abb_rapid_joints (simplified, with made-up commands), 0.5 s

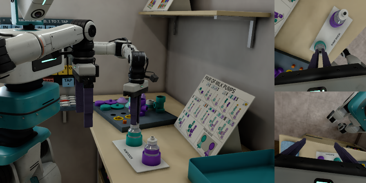R joints 103 45 -83 122 -74 99 -137, 355 -162 228, 0 0 -100, -57 82 0, 128. L joints 89 40 -91 106 89 -88 52, 440 158 109, 0 0 -100, -24 -97 0, 15. Torso joints 377. Base. Camera 714 -959 529, -23 94 -25, 97 24 3
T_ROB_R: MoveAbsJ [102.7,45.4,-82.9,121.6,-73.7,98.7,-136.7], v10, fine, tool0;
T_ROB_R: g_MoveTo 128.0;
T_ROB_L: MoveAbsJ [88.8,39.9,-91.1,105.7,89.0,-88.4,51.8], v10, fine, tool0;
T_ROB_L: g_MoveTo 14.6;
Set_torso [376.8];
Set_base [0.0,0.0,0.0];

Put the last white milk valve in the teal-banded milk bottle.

T_ROB_L: MoveAbsJ [88.9,39.9,-91.1,105.8,89.0,-88.4,51.9], v10, fine, tool0;
T_ROB_L: g_MoveTo 28.6;
